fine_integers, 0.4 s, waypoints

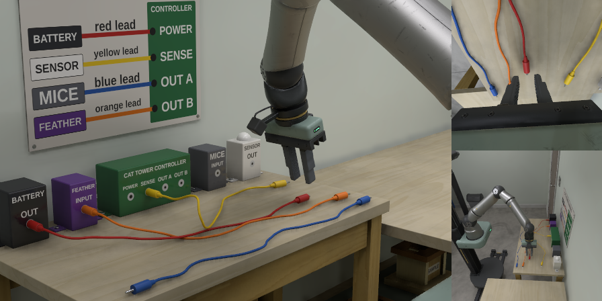R 570 -211 56, 0 -29 -96, 100 -1 0, 26. Base. Camera -251 847 419, 68 -70 -23, -72 -70 0
56951,-21142,5611,20737,20519,-3107,2646,0,0,0

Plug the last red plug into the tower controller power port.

57026,-20933,1699,20758,20419,-3116,2646,2,-9,0
